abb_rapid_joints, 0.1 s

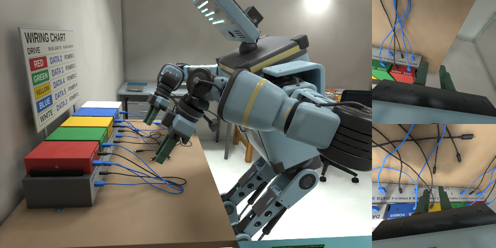R joints 110 34 -86 120 58 -77 61, 504 -62 934, 46 24 -86, -45 89 1, 23. L joints 103 87 -65 131 75 -78 45, 451 391 1003, 49 1 -87, 0 100 1, 28. Torso joints 403. Base. Camera 458 948 1288, -11 -93 -34, -99 10 5
T_ROB_R: MoveAbsJ [109.6,34.4,-85.8,120.0,58.0,-76.8,60.9], vmax, fine, tool0;
T_ROB_R: g_MoveTo 23.2;
T_ROB_L: MoveAbsJ [103.0,86.6,-65.4,131.2,75.4,-77.8,45.4], vmax, fine, tool0;
T_ROB_L: g_MoveTo 27.8;
Set_torso [402.7];
Set_base [0.0,0.0,0.0];

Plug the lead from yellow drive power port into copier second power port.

T_ROB_R: MoveAbsJ [107.7,31.1,-87.0,122.3,57.5,-75.5,57.7], vmax, fine, tool0;
T_ROB_L: MoveAbsJ [103.0,86.6,-65.4,131.2,75.4,-77.7,45.4], vmax, fine, tool0;
Set_base [-0.1,0.0,0.0];
